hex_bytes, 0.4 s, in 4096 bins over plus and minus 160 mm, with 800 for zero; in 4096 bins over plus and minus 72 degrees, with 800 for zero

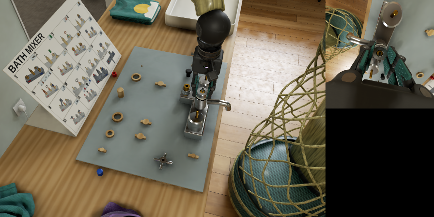R 131 665 622, 0 100 0, -97 0 22, 33. Camera 797, 0 78 63, 100 0 0

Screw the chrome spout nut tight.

8048008037F37FDCE4FFF
